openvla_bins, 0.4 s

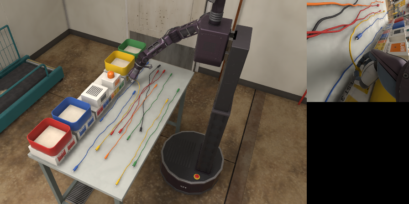R -153 -161 1918, -32 36 88, -42 78 -47, 3, tips 14 27 90, 16 48 92, 6 37 53, -9 36 47, -18 35 43. Base. Camera 1262, 4 -71 -70

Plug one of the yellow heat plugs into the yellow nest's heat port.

126 127 128 128 128 128 0 129 130 127 128 127 128 128 128 128 128 128 128 128 128 128 128 128 128
